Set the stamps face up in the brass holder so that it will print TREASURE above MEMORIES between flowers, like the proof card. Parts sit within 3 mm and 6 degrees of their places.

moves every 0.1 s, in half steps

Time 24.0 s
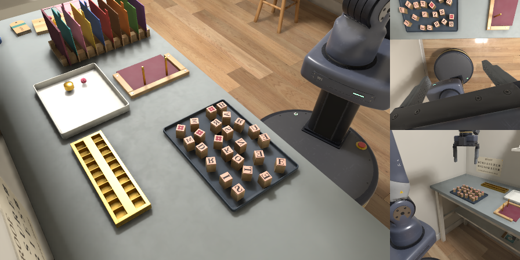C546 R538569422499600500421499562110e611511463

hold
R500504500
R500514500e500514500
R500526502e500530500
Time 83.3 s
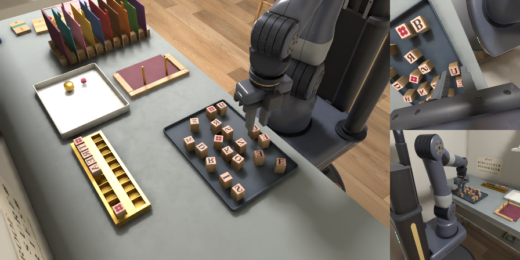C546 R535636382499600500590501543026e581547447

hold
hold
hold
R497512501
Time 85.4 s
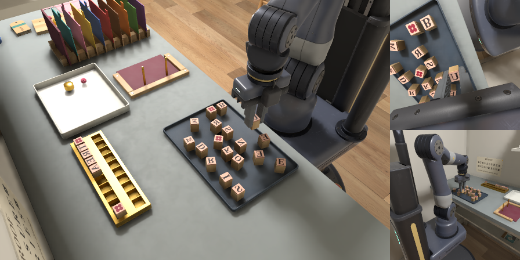C546 R533632381499600500588501548019e581547446

R444498473500468500500
R417502460500450500500
R399502452500438500500
R390502448500432500500
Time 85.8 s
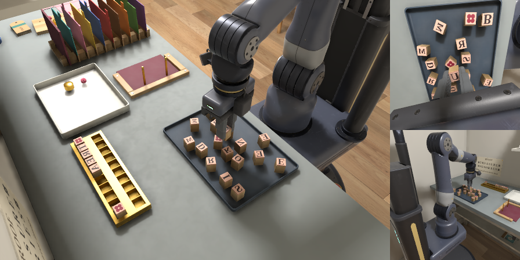C546 R514632372500600500562500578019e570545432

R390502448499432502500
R390502448499432502500
R387500448499432502500
R387500448499430502500
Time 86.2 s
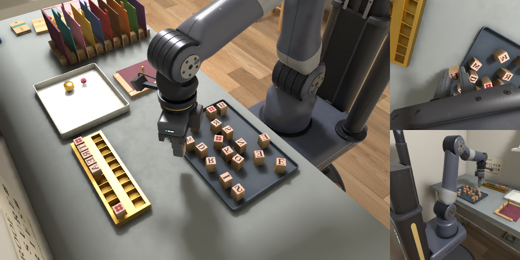C546 R492632361500600500522500598019e552549415

R390502448499430502500
R390500448499432502500
R392500448499432502500
R404500455499440502500
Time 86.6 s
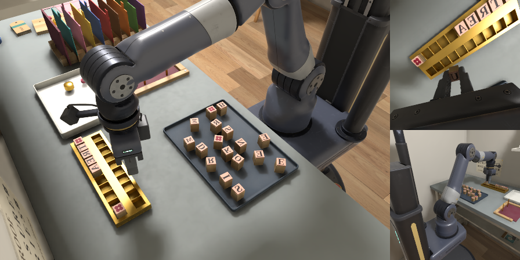C546 R466633349500600500465500594019e533559402

R421500461499450502500
R444498473499464502500
R464498483500476500500
R483498494500488500500
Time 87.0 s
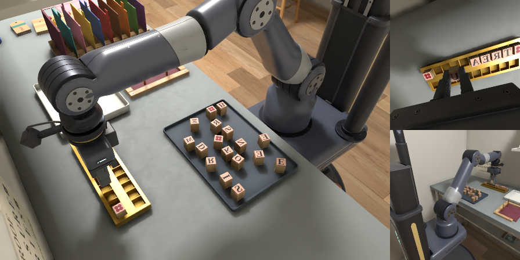C546 R454633343500600500443500582019e522569395

hold
hold
R502498501
R502500501
R501514503
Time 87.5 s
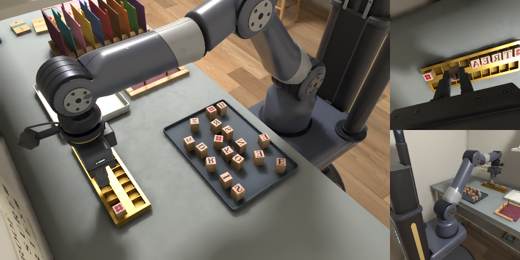C546 R454633343500600500443500582019e521569395

R501526503
R501528503
R503524504
R501520503
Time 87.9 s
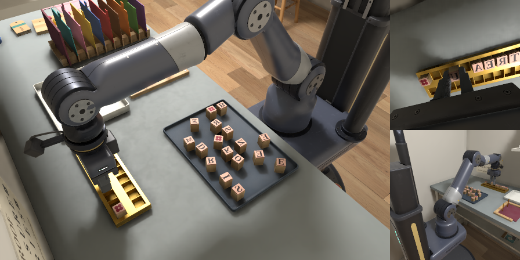C546 R454639343500600500443500582019e521569394

R502516501
R502510501
hold
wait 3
R503498504
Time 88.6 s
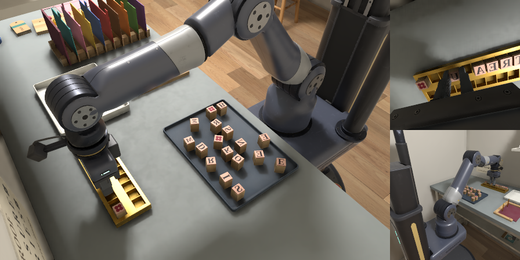C546 R455641343499600500443500582019e521570394

hold
hold
R501498503500500500510
R501498503500500500507
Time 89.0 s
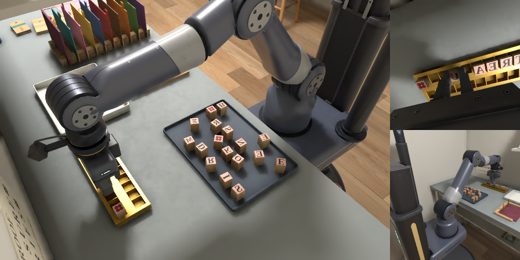C546 R455641343499600500443500582019e521569394

hold
hold
R502496501
R502480501
R502464501
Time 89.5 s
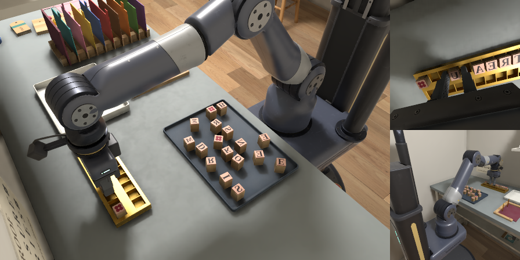C546 R455640343500600500443500582026e521569395

R506466501
R515478501
R534490500
R555498499
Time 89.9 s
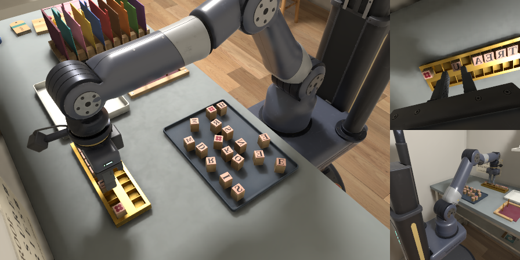C546 R458635343499600500443500582026e524567396

R581500499
R600500498
R609500498
R610500496
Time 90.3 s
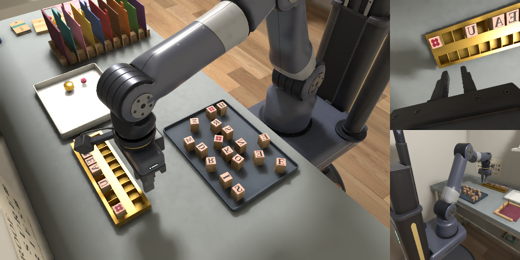C546 R478636342499600500443500582026e538557400

R610500496
R609500498
R611500499
R606500496498498499500
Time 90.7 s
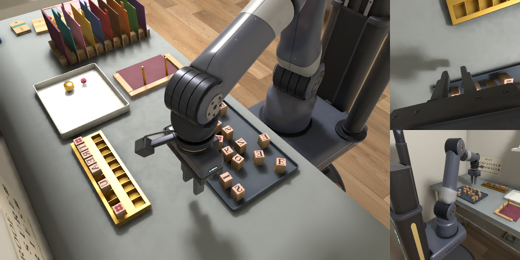C546 R503636341499600500443499582026e551551406

R594498497
R578498497
R555498499501500498500
R537498499
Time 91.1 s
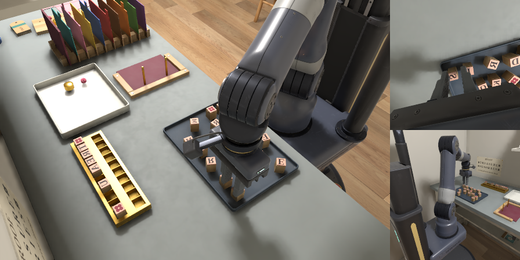C546 R520636341499600499442500582026e559548410

R518500500
hold
hold
hold
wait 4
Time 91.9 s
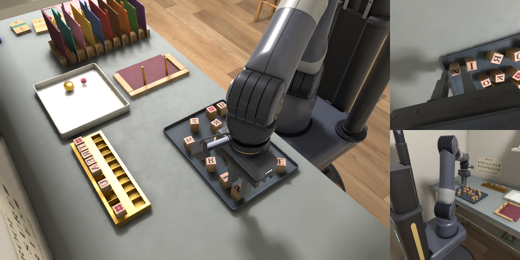C546 R522636340500600500442500582026e559548411

R499510502
R501522503500498500500
R501524503
R501520503
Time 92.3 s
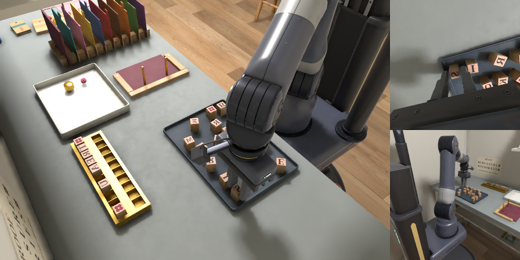C546 R522640341500600500441500581026e559549410

hold
R500502500
R500500500
hold
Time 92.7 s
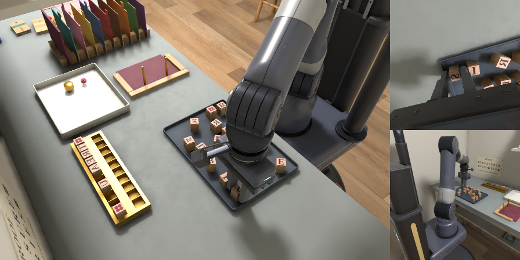C546 R522641340500600500441500581026e558549409

R499498502500500500489
R499498502
hold
hold
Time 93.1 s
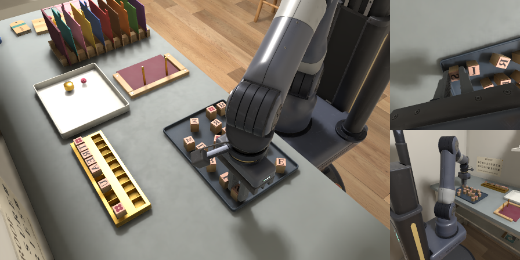C546 R522641340500600500441500581019e558549409

R501494503
R499472502
R499450502
R495454502500496500500
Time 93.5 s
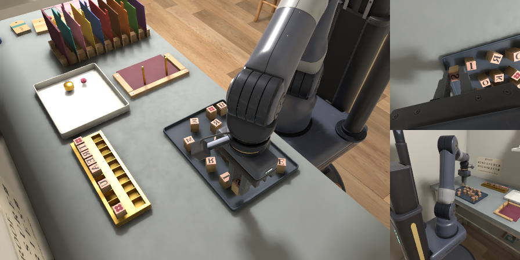C546 R522634341499600500441500581019e559548411

R486470502500490500500
R464486504500478500500
R442496508500464500500
R416502511500448500500
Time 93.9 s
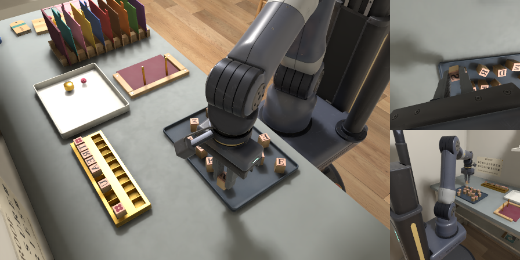C546 R512632342500600500425500567019e557549410

R397502512499436502500
R385502513499428502500
R387502514500428500500
R387502514500428500500
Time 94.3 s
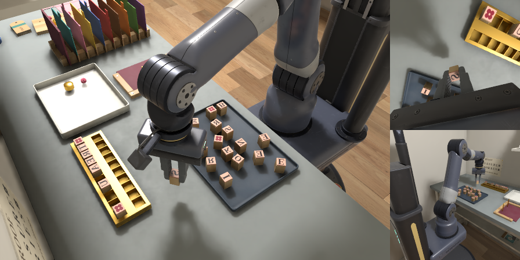C546 R491632344500600500403500526019e546553405

R387502514499426502500
R384500515499426502500
R390500513501430503500
R401500512501436503500
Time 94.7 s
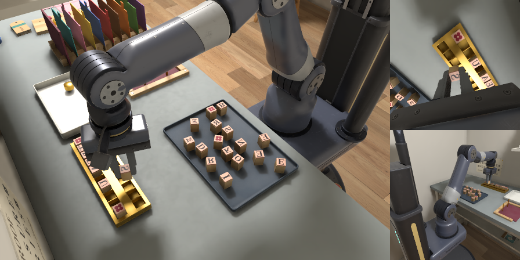C546 R466633346500600500404500472019e530561399

R420500511499446502500
R439498509499460502500
R461498505499474502500
R483498502
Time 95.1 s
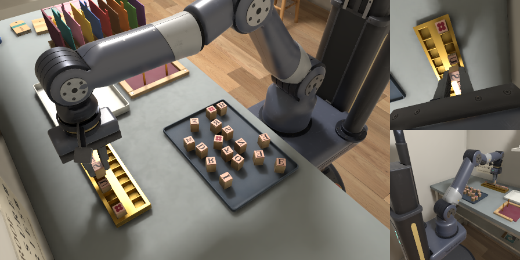C546 R452633348499600500418499443019e521568397

R496500503500496500500
R502498501
hold
R502498501
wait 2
R504498502
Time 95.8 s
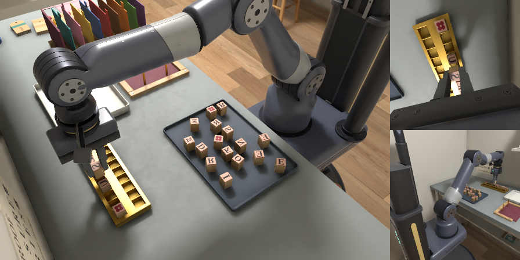C546 R451633348499600500418500443019e520569397

hold
hold
hold
R499512502
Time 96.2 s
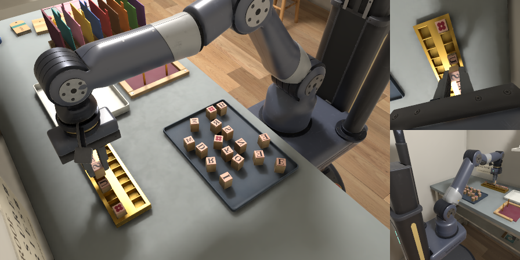C546 R452633348499600500418499443019e521568397

R497528501
R499530502
R501524503
R501520503
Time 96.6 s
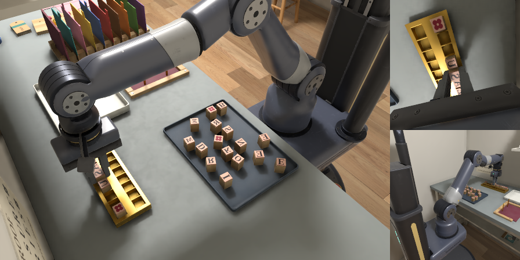C546 R451639348499600500418500443019e520569397

R501518503
hold
R502502501
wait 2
R502500501500500500510
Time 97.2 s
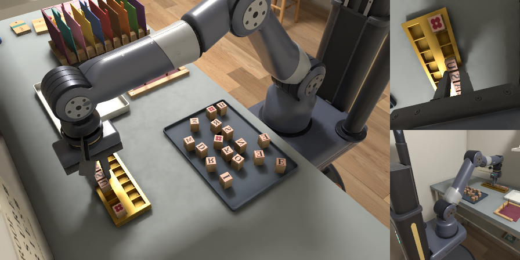C546 R451641348499600500418499443019e520569396

R502500501500500500507
hold
hold
R501488503
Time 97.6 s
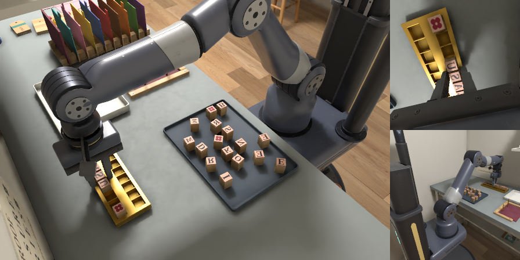C546 R451641348499600500418500443026e520569396

R501470503
R504462502500498500500
R508472502500496500500
R525486504499488502500
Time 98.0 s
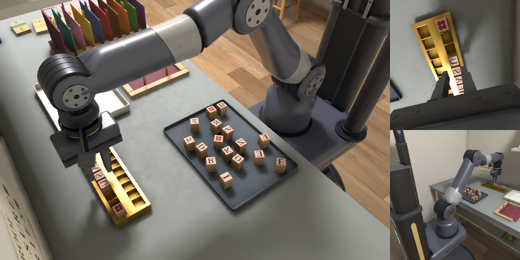C546 R453635348499600500420500441026e521568397

R547494509499476502500
R571498514500462500500
R595500520500448500500
R611500521500442500500
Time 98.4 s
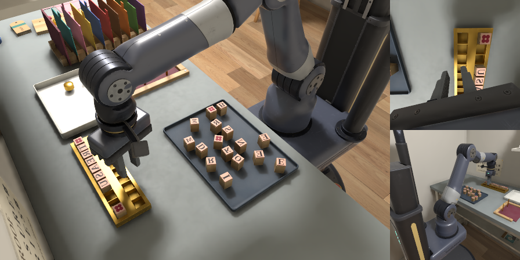C546 R470635351499600500442499418026e532559402

R617500522500440500500
R615500521501440498500
R613500520501440498500
R604500520501444498500
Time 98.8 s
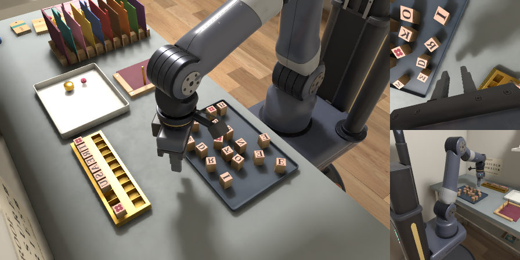C546 R495636355499600500484500401026e549550411

R592498518500450500500
R571498514500460500500
R547498509501474498500
R526500507501486498500
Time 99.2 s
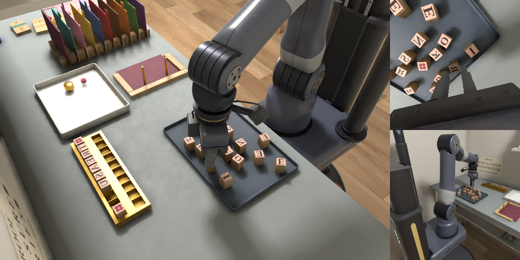C546 R508636358499600500511500401026e559547418

R512500504
hold
hold
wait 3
R497500501
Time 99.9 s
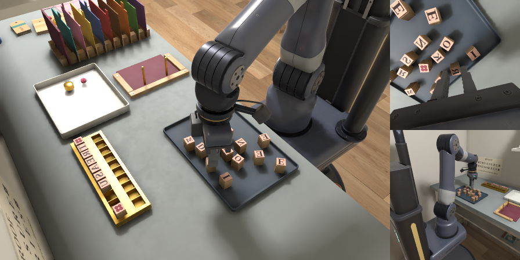C546 R509636358499600500512500401026e560547419

hold
hold
hold
R500510500
R501522498498500499500
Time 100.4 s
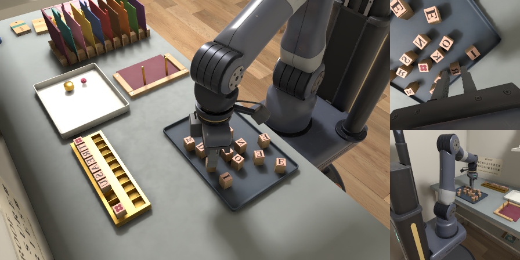C546 R509637358499600500512500401026e559547418

R500526500
R501520503
R501512503
hold
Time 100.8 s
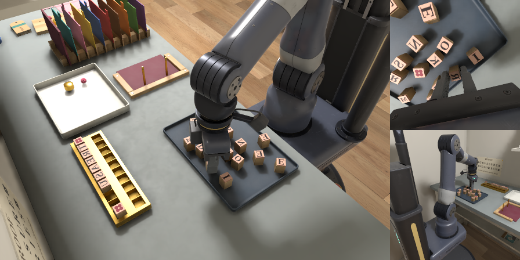C546 R509641358499600499512499401026e558547417

hold
hold
R500498500500500500489
hold
hold
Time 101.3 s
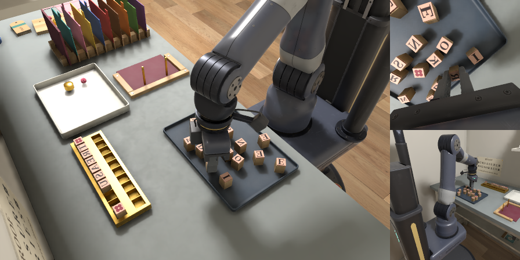C546 R509641358499600499512499401020e558547417

hold
R499486502
R499458502
R497448501
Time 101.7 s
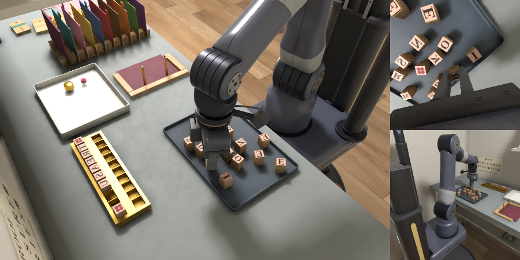C546 R509637358499600499512499401019e559547418

R494462499500504500500
R480480492500512500500
R460494486500524500500
R438500477501538498500
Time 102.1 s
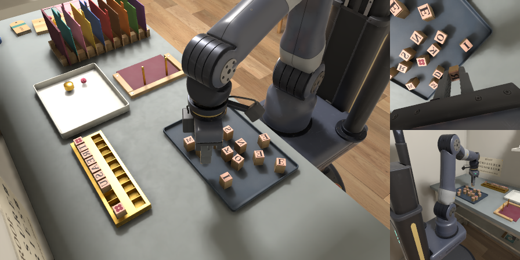C546 R504632356499600499502499400019e557547417

R415502469500552500500
R403504466500558500500
R399504464500560500500
R398502463499562502500
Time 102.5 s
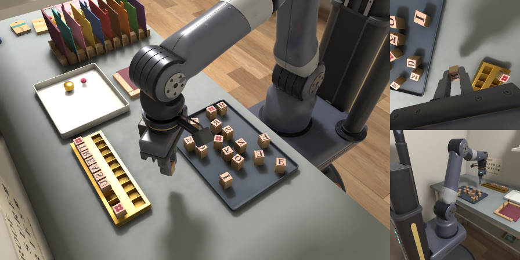C546 R484632349500600500461500408019e543553406

R399502464499562502500
R409500467500556500500
R419500469500550500500
R437500479499538502500
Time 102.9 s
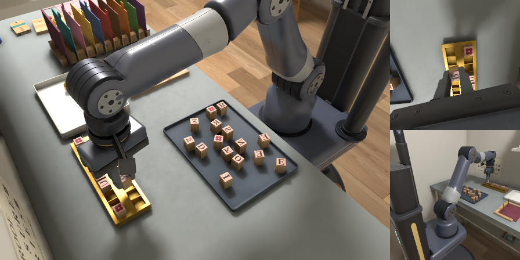C546 R466633342500600500429500429019e528565396

R457498487499526502500
R477498493499514502500
R490498497500506500500
hold
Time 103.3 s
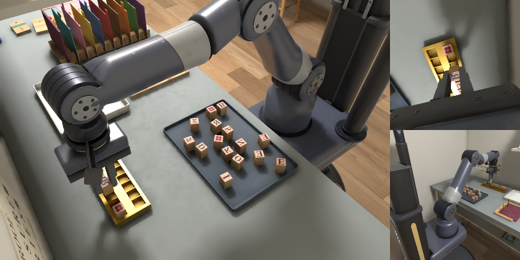C546 R458633338499600500418499443019e523569393

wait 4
R504498502
hold
hold
hold
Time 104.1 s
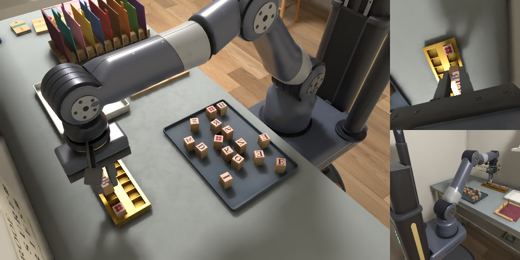C546 R458633338500600500418500443019e523569393

R501514503
R501528503
R501530503
R502524501
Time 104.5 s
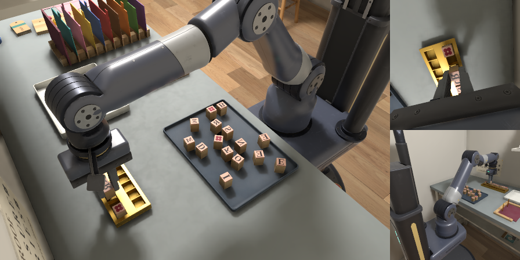C546 R458638339500600500418500443019e522570392

R502520501
R502516501
R502508501
R502502501
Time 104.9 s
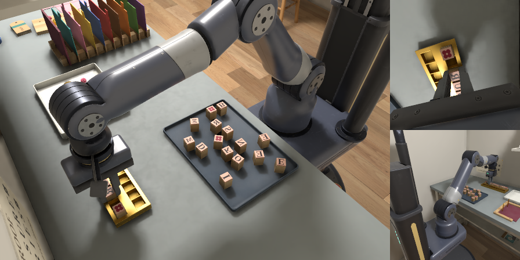C546 R458641339500600500418500443019e522570392

hold
hold
R501502503500500500510
R501502503500500500507
hold
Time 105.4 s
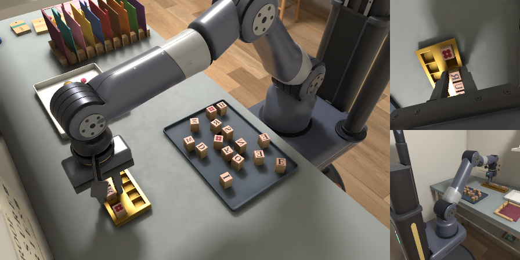C546 R458641339499600500418499443026e522570392

hold
R502488501
R502470501
R504464502
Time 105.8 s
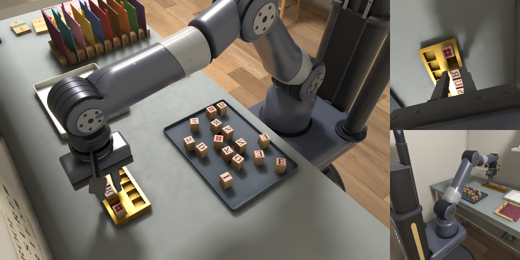C546 R458637339500600500418500443026e523570392

R509472505498498499500
R526484507500492500500
R550492512500486500500
R577498517500480500500
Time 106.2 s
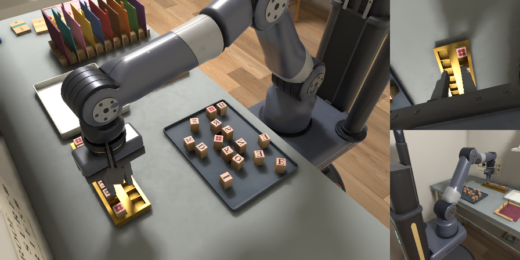C546 R464635340500600500421500438026e527565395

R603498524500474500500
R620498526500470500500
R623500528500468500500
R621500527500468500500
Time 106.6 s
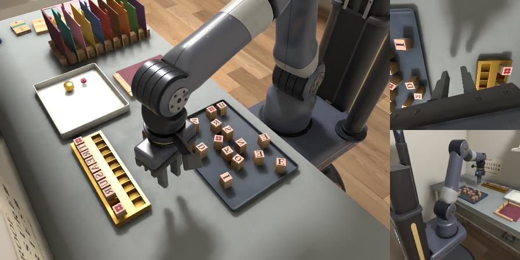C546 R491635346499600500439499421026e544554404

R623500528500468500500
R623500528500468500500
R621500527501468498500
R621498527501468498500
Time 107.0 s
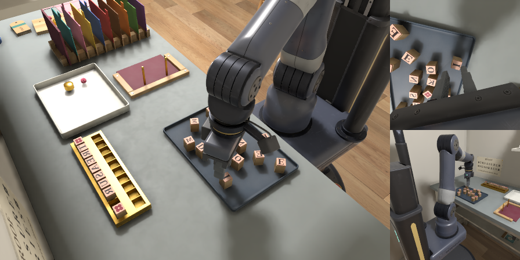C546 R518636351499600500460499408026e560547416

R621498527501468498500
R615498526499470497500
R596500523499476497500
R575500516501480498500
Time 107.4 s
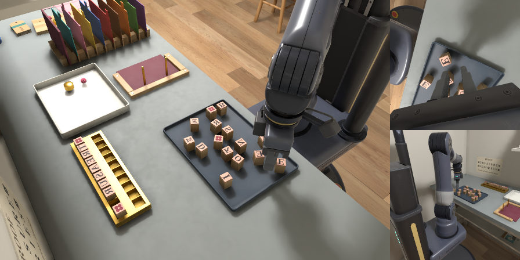C546 R541636357499600499480499402026e569545429

R551498511501486498500
R529498506
R511498501500498500500
R502500501
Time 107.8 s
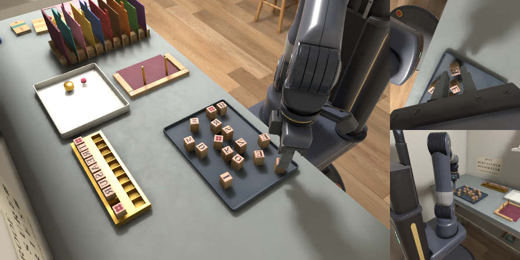C546 R547636357499600500485500401026e571545432

hold
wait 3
R498500499
hold
R497500501
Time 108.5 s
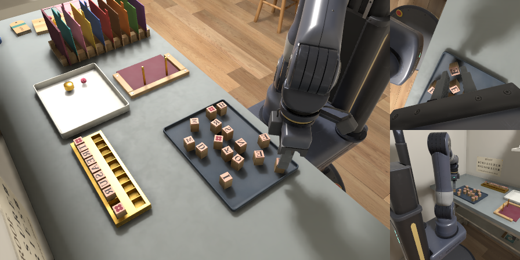C546 R546636357499600500485500401026e570545432

hold
hold
R499512502
R501524503
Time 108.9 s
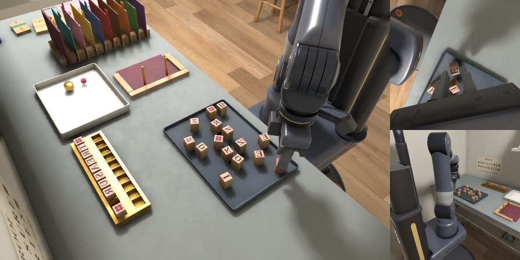C546 R546637357499600500485499401026e570545431

R501526503500498500500
R500520500
R499512502
hold
